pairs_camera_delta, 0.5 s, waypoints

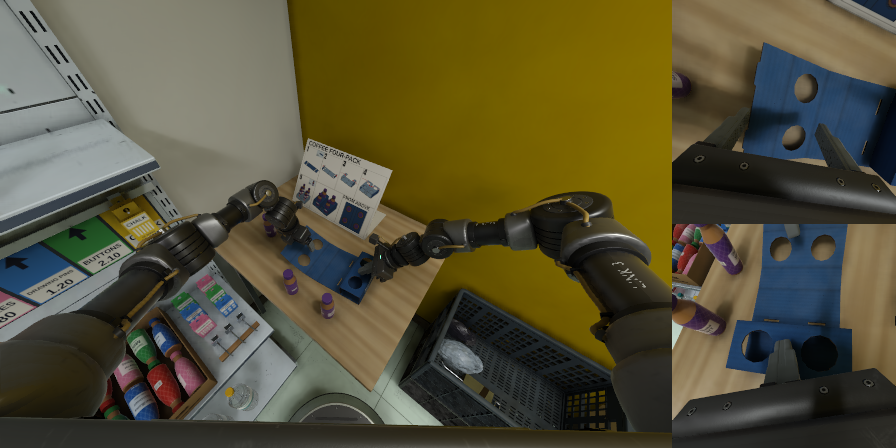R 90 159 762, -60 43 67, 22 -71 66, 0. L -131 71 840, 15 51 85, 86 36 -37, 92. Base. Head 1 47. Camera 732, 0 -69 -73

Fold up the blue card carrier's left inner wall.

R: position x=-1 y=+5 z=+5 rotation rx=-0.3 ry=+0.1 rz=-0.2 | L: position x=+22 y=-11 z=-27 rotation rx=-0.6 ry=+1.1 rz=-0.4 grip=-1 | base forward=+0 left=+0 turn_left=+0.0
